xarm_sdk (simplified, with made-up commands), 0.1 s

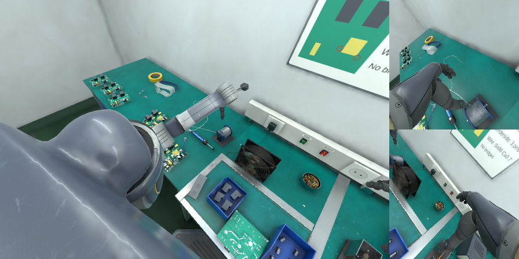R 459 -194 273, 15 7 -99, 89 42 17, 96, tips 15 -22 117, 21 116 118, 4 116 120, -13 117 116, -27 111 98. L 575 385 148, 17 -8 -98, -32 -95 2, 70, tips 15 -4 124, 23 -89 125, 6 -89 125, -10 -40 66, -22 -39 59. Base. Head 46 49. Camera 88 55 682, 45 47 -76, 71 -70 0
right.set_servo_cartesian([458.9, -194.4, 273.3, 170.1, -0.1, 115.3])
right.set_gripper_position(850)
right.move_thumb(14.7, -22.4, 117.1)
right.move_index(21.0, 116.1, 118.1)
right.move_middle(3.9, 116.3, 119.6)
right.move_ring(-12.7, 116.5, 115.9)
right.move_little(-27.5, 110.7, 97.7)
left.set_servo_cartesian([575.0, 384.9, 148.0, 178.6, -10.7, -18.2])
left.set_gripper_position(618)
left.move_thumb(15.0, -4.4, 124.4)
left.move_index(23.5, -89.2, 125.3)
left.move_middle(6.2, -89.3, 125.2)
left.move_ring(-9.9, -40.1, 66.0)
left.move_little(-21.6, -39.4, 59.4)
base.move(0.0, 0.0, 0.0)
head.move(45.6, 49.4)

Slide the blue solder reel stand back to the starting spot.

right.set_servo_cartesian([459.0, -194.6, 273.3, 170.2, -0.1, 115.3])
right.move_thumb(14.7, -22.8, 116.7)
right.move_index(21.1, 116.0, 118.2)
right.move_middle(4.0, 116.7, 119.9)
right.move_ring(-12.7, 116.5, 115.8)
right.move_little(-28.1, 113.6, 95.2)
left.set_servo_cartesian([570.4, 356.8, 134.9, 175.7, -9.0, -10.7])
left.set_gripper_position(622)
left.move_thumb(15.1, -4.1, 124.4)
left.move_index(23.4, -89.2, 125.3)
left.move_middle(6.1, -89.5, 125.3)
left.move_ring(-9.9, -40.1, 66.1)
left.move_little(-21.0, -39.2, 58.6)
base.move(-0.1, 0.0, 0.0)
